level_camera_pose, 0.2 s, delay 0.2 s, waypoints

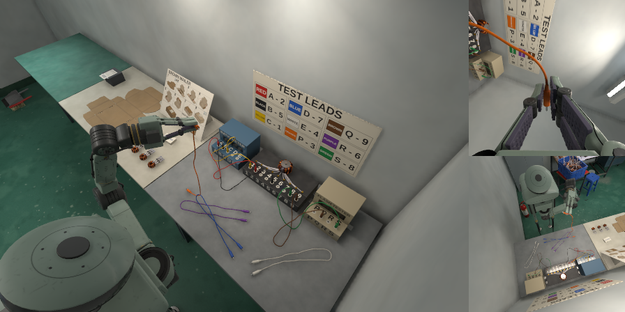R -158 534 573, 92 15 37, 2 -94 34, 10. Base. Camera 1122, -3 77 64, 100 4 0
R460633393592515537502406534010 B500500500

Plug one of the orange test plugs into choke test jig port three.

R472611387596501529503400496000
